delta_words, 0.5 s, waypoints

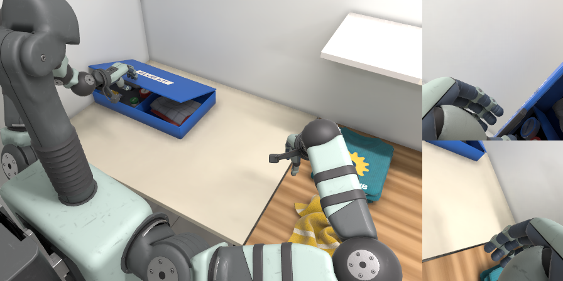R 193 659 583, 1 100 -1, 0 1 100, 39, tips 13 13 105, 18 65 106, 3 65 105, -11 65 102. L -275 688 976, 27 85 46, -42 53 -74, 24, tips 13 -21 104, 18 -58 105, 4 -58 105, -10 -58 102. Base. Camera 853, -1 70 71, 100 1 0

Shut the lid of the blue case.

R away 1t500500500i500500500m500500500r500500500 L left 13 down 74 near 19 tipnear 2 tipleft 1 close 1t500499500i500500500m500500499r500500500 B500500500
